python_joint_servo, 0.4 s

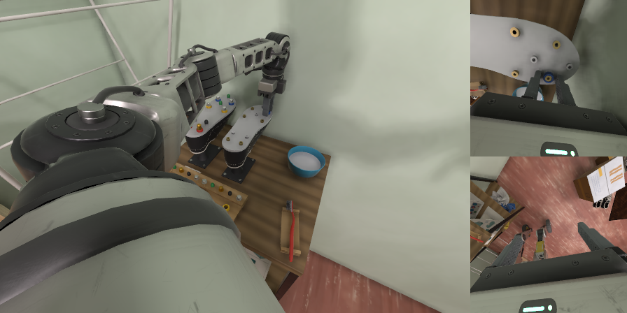R joints -28 136 23 117 -57 63 -140, 379 -270 263, 0 0 -100, 0 -100 0, 110. L joints 77 54 -69 45 -103 92 -73, 513 530 167, 0 0 -100, 87 48 0, 30. Torso joints 474. Base. Head 58 44. Camera 84 69 531, 38 61 -69, 85 -53 0
right.servo_j([-0.480, 2.368, 0.402, 2.049, -1.003, 1.099, -2.447])
right.gripper.move(0.110)
left.servo_j([1.344, 0.950, -1.209, 0.777, -1.790, 1.602, -1.265])
left.gripper.move(0.030)
torso.move(0.474)
base.move(0.000, 0.000, 0.000)
head.move(1.010, 0.768)

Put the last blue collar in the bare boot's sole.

left.servo_j([1.362, 0.954, -1.208, 0.783, -1.793, 1.622, -1.263])
